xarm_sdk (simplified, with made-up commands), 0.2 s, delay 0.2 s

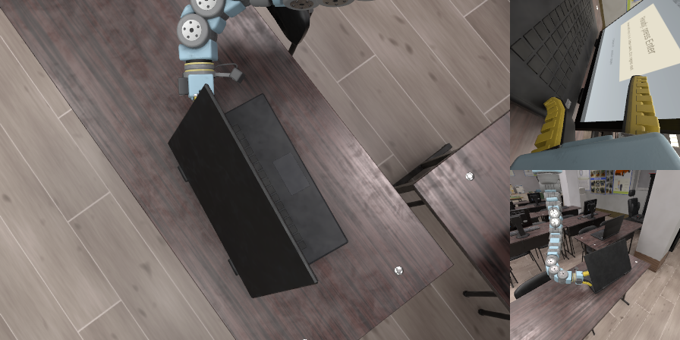R 672 111 81, 25 93 -25, -8 28 96, 90. Base. Camera 630 328 1076, -5 -12 -99, -95 30 1
arm.set_servo_cartesian([671.5, 110.7, 80.9, 104.5, 8.2, 166.9])
arm.set_gripper_position(830)
base.move(0.0, 0.0, 0.0)

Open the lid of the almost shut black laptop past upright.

arm.set_servo_cartesian([684.9, 113.6, 61.7, 107.1, -10.8, 162.9])
arm.set_gripper_position(849)
